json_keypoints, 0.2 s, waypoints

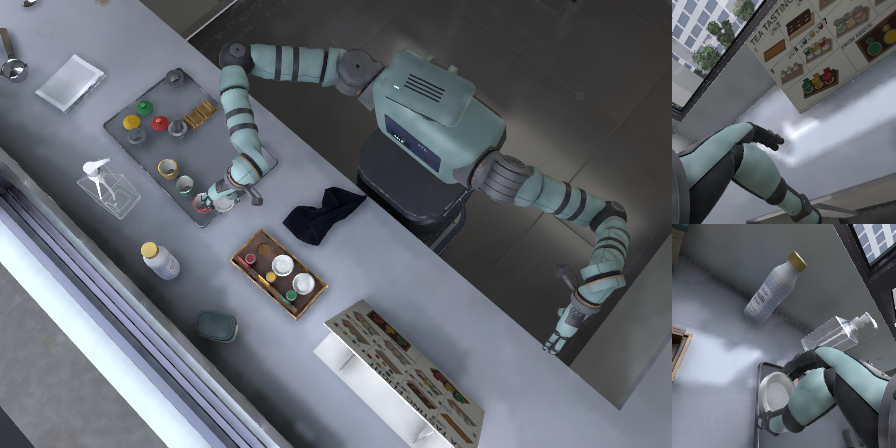R 565 -274 88, 0 0 -100, 80 -60 0, 51, tips 13 8 104, 17 71 105, 3 72 105. L 253 563 145, 0 0 -100, -94 -34 0, 81, tips 13 10 103, 18 -89 104, 3 -89 105. Base. Camera 781 306 1479, -26 -22 -94, -68 73 2
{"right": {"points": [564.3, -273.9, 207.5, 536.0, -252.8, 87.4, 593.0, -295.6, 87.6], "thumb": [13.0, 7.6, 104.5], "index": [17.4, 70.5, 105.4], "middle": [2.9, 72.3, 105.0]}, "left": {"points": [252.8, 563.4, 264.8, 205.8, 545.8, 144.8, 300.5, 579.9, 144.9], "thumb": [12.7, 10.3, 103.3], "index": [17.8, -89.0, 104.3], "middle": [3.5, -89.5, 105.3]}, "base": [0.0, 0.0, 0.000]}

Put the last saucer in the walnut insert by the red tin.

{"right": {"points": [565.0, -222.2, 207.0, 542.7, -205.2, 87.0, 587.4, -239.9, 87.1], "thumb": [13.0, 17.6, 103.7], "index": [17.8, 65.6, 104.7], "middle": [3.3, 66.5, 104.5]}, "left": {"points": [252.6, 563.8, 264.7, 205.6, 546.1, 144.6, 300.3, 580.1, 144.7]}, "base": [0.0, 0.1, 0.000]}
